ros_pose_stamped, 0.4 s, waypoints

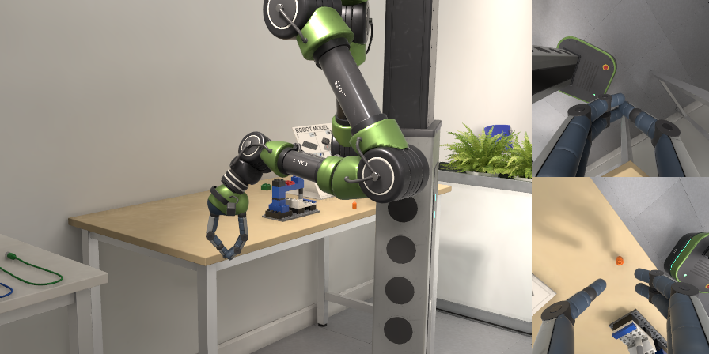R 152 -775 866, 1 1 -100, -52 86 0, 39, tips 0 -28 146, 12 27 146, -12 28 147. L 252 191 883, 0 0 -100, 94 35 0, 0, tips 0 6 144, 12 -3 146, -12 -3 146. Base. Camera -267 1553 1310, 30 -94 -17, -95 -30 0
right_pose: {position: {x: 0.1522, y: -0.7747, z: 0.8660}, orientation: {x: -0.269, y: 0.963, z: 0.003, w: 0.004}}
right_gripper: {position: 0.0387}
right_thumb: {thumb_x: 0.0000, thumb_y: -0.0283, thumb_z: 0.1458}
right_index: {index_x: 0.0115, index_y: 0.0274, index_z: 0.1464}
right_middle: {middle_x: -0.0115, middle_y: 0.0276, middle_z: 0.1470}
left_pose: {position: {x: 0.2523, y: 0.1906, z: 0.8826}, orientation: {x: 0.571, y: 0.821, z: 0.001, w: 0.000}}
left_gripper: {position: 0.0000}
left_thumb: {thumb_x: 0.0000, thumb_y: 0.0063, thumb_z: 0.1441}
left_index: {index_x: 0.0115, index_y: -0.0026, index_z: 0.1460}
left_middle: {middle_x: -0.0115, middle_y: -0.0026, middle_z: 0.1461}
base: {forward: 0.0000, left: 0.0000, turn_left: 0.000}

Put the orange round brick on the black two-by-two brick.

right_pose: {position: {x: 0.1417, y: -0.7835, z: 0.8456}, orientation: {x: -0.256, y: 0.967, z: -0.001, w: 0.001}}
right_thumb: {thumb_x: 0.0000, thumb_y: -0.0283, thumb_z: 0.1451}
right_index: {index_x: 0.0115, index_y: 0.0276, index_z: 0.1464}
right_middle: {middle_x: -0.0115, middle_y: 0.0275, middle_z: 0.1471}
left_pose: {position: {x: 0.2526, y: 0.1909, z: 0.8824}, orientation: {x: 0.571, y: 0.821, z: 0.001, w: 0.000}}
left_thumb: {thumb_x: 0.0000, thumb_y: 0.0059, thumb_z: 0.1437}
left_index: {index_x: 0.0115, index_y: -0.0010, index_z: 0.1452}
left_middle: {middle_x: -0.0115, middle_y: -0.0010, middle_z: 0.1453}
base: {forward: 0.0001, left: -0.0002, turn_left: 0.000}
